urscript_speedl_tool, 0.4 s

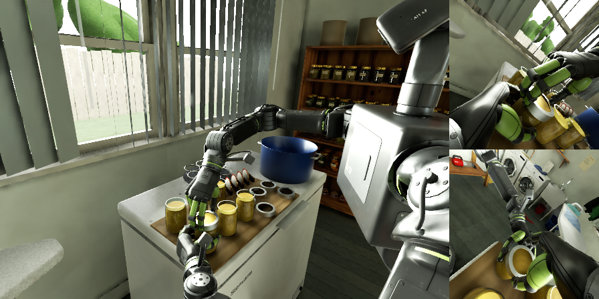R -36 414 571, 0 100 0, -43 0 -90, 65, tips 16 8 125, 24 88 125, 7 87 125, -10 43 56, -22 42 51. L -38 462 572, 44 20 88, 89 1 -45, 60, tips 15 -7 124, 21 -82 125, 4 -83 125, -13 -83 121, -28 -80 110. Base. Camera 527, 1 34 94, 100 -4 0

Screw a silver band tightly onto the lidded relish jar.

speedl(in_tool([0.003, -0.003, 0.006, 0.00, 0.01, 1.44]), a=5) # right
rq_move(122) # right
set_thumb([-0.001, -0.012, 0.005]) # right
set_index([-0.001, 0.008, 0.000]) # right
set_middle([0.000, 0.008, 0.002]) # right
set_ring([0.000, 0.000, 0.000]) # right
set_little([0.000, 0.000, 0.000]) # right
speedl(in_tool([0.000, 0.000, 0.000, 0.00, 0.00, 0.00]), a=5) # left
rq_move(133) # left
set_thumb([0.000, 0.000, 0.000]) # left
set_index([0.000, 0.000, 0.000]) # left
set_middle([0.000, 0.000, 0.000]) # left
set_ring([0.000, 0.000, 0.000]) # left
set_little([0.000, 0.000, 0.000]) # left
set_base([0.000, 0.000, 0.000])
